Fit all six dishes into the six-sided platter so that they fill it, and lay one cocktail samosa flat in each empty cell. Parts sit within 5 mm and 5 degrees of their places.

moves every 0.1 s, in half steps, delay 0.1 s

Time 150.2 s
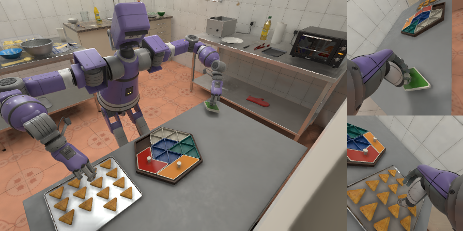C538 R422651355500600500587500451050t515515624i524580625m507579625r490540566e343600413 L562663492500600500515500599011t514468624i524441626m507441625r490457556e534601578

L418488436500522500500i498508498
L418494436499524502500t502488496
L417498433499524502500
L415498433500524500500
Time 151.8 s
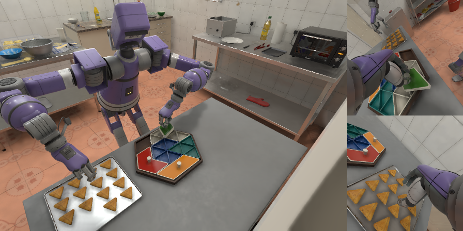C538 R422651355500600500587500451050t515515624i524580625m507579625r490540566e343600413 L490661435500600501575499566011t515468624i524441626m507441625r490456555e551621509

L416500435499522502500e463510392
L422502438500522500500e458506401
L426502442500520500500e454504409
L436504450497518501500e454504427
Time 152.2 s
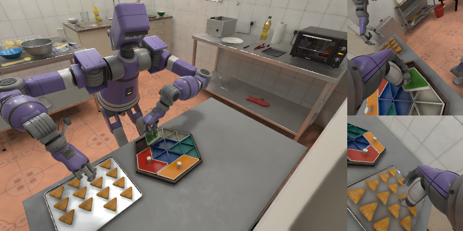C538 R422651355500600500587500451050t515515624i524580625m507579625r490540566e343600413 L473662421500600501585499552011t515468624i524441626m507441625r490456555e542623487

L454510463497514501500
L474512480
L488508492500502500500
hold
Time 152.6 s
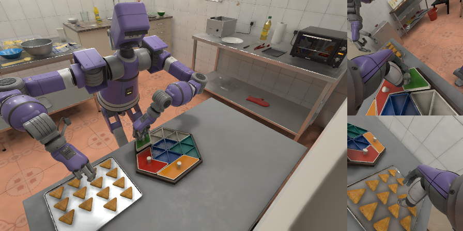C538 R422651355500600500587500451050t515515624i524580625m507579625r490540566e343600413 L466664416500600501589500546011t515468624i524441626m507441625r490456555e536624480

hold
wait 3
Lt503488497i498509497
hold
hold
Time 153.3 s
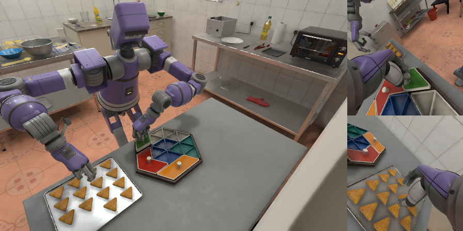C538 R422651355500600500587500451050t515515624i524580625m507579625r490540566e343600413 L466664416500600500589500546011t515468624i524441626m507441625r490456555e536624480

hold
L502500501501498503500
L504504502502498505500
L504508502
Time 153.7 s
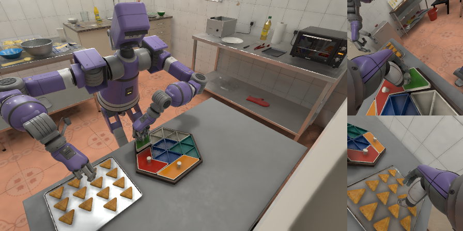C538 R422651355500600500587500451050t515515624i524580625m507579625r490540566e343600413 L466664416499600501588501547011t515468625i524441626m507441625r490456555e537625481

L503508499501500503500
L501508498
L500510500
L499510502
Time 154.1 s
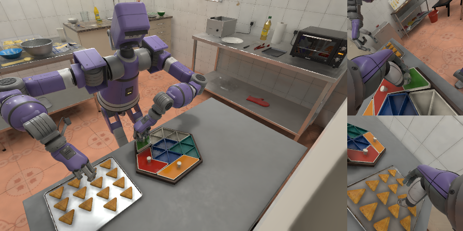C538 R422651355500600500587500451050t515515624i524580625m507579625r490540566e343600413 L466666416497600501588502547011t515468625i524441626m507441625r490456555e537626481

L500508500
L500508500
L500510500
L500510500
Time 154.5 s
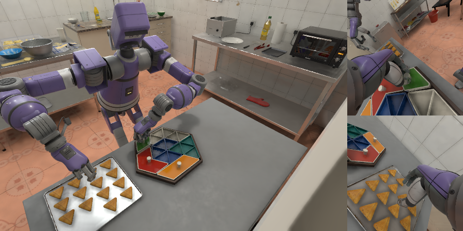C538 R422651355500600500587500451050t515515624i524580625m507579625r490540566e343600413 L466668416497600501588502547011t515468625i524441626m507441625r490456555e536628482

L500508500
L500508500t501488496i498509496m500504498
L500508500
hold
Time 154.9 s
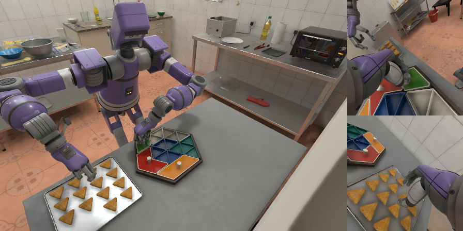C538 R422651355500600500587500451050t515515624i524580625m507579625r490540566e343600413 L466670416497600501588502547011t515468624i523442626m507441625r490456555e536629482

hold
hold
Rt500499500i500501501
Rt500493501i498508502m499490497
Rt500484501i495517501m498472479
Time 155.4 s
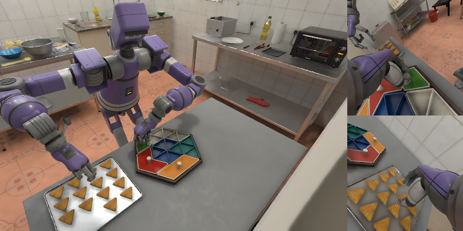C538 R422651355500600500587500451051t515514624i524581626m507578625r490540566e343600413 L466670416497600501588502547011t515468624i523442626m507441625r490456555e536629482

Rt500478499i494518499m499467460
Rt500481498i494516497m501480462
Rm501493476
Rm501499489
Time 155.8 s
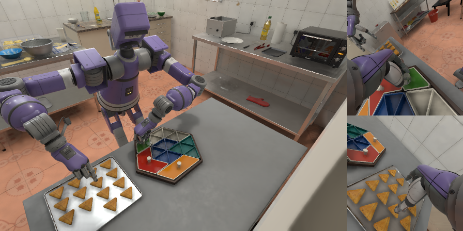C538 R422651355500600500587500451069t515490624i516604625m506544583r490540566e343600413 L466670416497600501588502547011t515468624i523442626m507441625r490456555e536629482

Rm500499494
hold
Rt501502501i500498501 L500500500
Rm500500499
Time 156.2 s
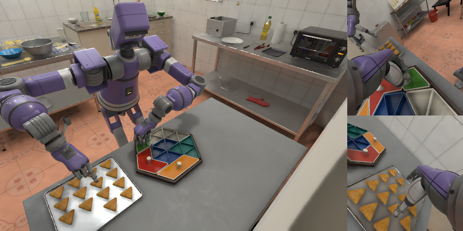C538 R422651355500600500587500451072t515488623i515605624m506543575r490540566e343600413 L466670416497600501588502547011t515468624i523442626m507441625r490456555e536629482

Rt500502500 Lt501494499i500504499m500502500
Lt500499500i500501500m500501500
Lt500501500i500499500m500499500
Rt500499500 L500500500t500501500i499498500m500498500
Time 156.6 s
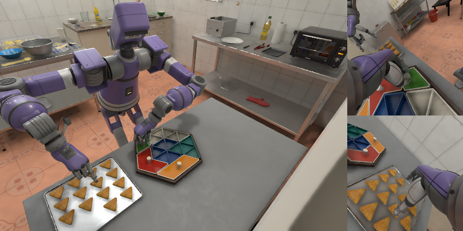C538 R422651355500600500587500451068t515491623i515604624m506543574r490540566e343600413 L466670416497600501588502547013t514469625i524441626m507441625r490456555e536629482

Lt500502500i499498500m500497500
Lt500503500i500497500m500497500
Lt500508500i500490500m500491500r500502504
Li500490500m500491500r500501505
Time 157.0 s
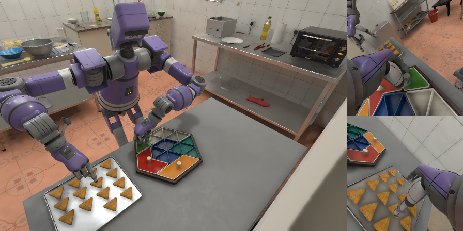C538 R422651355500600500587500451069t515490623i515604624m506543574r490540566e343600413 L466670416497600501588502547020t514472625i523438626m507437625r490457556e536629482

Lt501504500r500501505
Lr500501505
Lr500501505
Lr500501504
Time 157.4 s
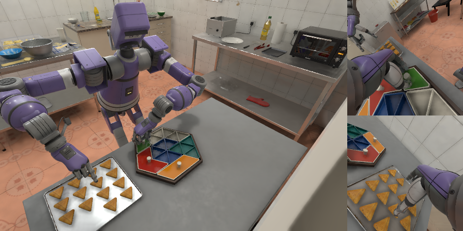C538 R422651355500600500587500451069t515490624i515604624m506543574r490540566e343600413 L466670416497600501588502547034t515478625i523429626m507429625r490459563e536629482

R500504496t500509501i500492501 L502494501
R500510491500498500500t500514501i500487501 L504482502500498500500r500501501
R499522479500494500500t500513500i500487500 L516468508500492500500
R499536466500490500500t500511500i500490500 L535458520500484500500
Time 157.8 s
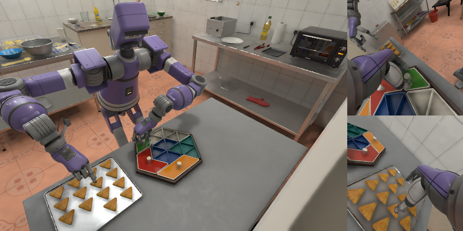C538 R422653353500600500588500452052t515501625i516592626m506543574r490540566e344601411 L467667417497600501588502548034t515478625i523429626m507429625r490460566e538627483

R498548454500486500500t500503500i500496500 L551456532501478498500t500505500i501496500m499495500
R500556446500484500500t500509500i500491500m500500498r500500498 L566464542501470498500t500508500i501492500m499492500e547470566
R498558447499484502500t500501500i500499500m500501500r501500500 L573476546499466497500m500493500
R498552454499486502500t500506500i500496500m500500499r500500499 L577484548500466496500
